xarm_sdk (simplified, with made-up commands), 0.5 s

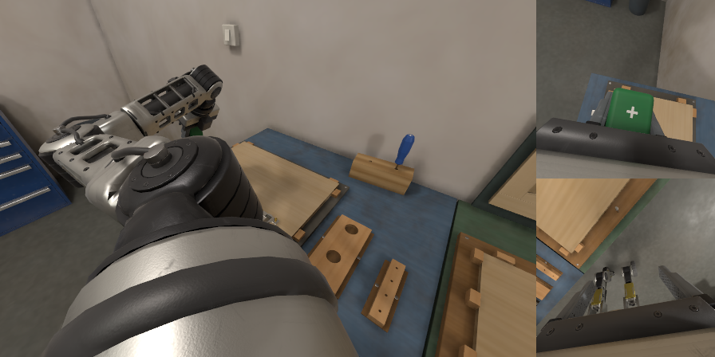R 369 -163 1049, 0 0 -100, 0 -100 0, 110. L 28 739 993, -31 49 -82, 85 53 0, 42. Base. Head 72 39. Camera 66 80 1306, 24 74 -63, 95 -31 0
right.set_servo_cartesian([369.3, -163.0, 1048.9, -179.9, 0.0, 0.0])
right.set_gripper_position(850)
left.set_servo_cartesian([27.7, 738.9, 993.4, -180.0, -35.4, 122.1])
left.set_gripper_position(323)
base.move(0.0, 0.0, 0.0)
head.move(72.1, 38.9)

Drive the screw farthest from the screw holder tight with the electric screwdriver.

right.set_servo_cartesian([369.4, -161.7, 1049.2, -180.0, 0.0, 0.0])
left.set_servo_cartesian([27.0, 740.3, 984.2, -180.0, -34.7, 122.2])
left.set_gripper_position(246)
head.move(72.0, 38.9)
